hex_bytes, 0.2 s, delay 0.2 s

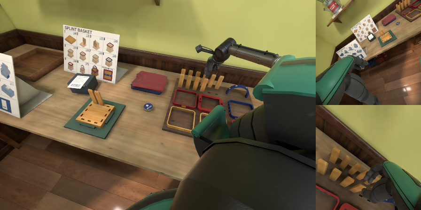R 299 417 639, 0 100 0, 27 0 96, 20, tips 15 29 124, 24 64 126, 6 64 126, -10 41 66, -21 39 60. L -561 78 -156, -1 100 -1, -9 -1 -100, 96, tips 15 12 123, 21 -106 124, 4 -106 125, -13 -107 122, -28 -104 102. Base. Head -44 45. Camera 566, 3 73 68, 100 -4 0

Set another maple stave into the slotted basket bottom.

804806806800800800CB3800800800800800800800800800800800800800800800800800800800800800000800800800800800800800800800800800800800800800800800800800800
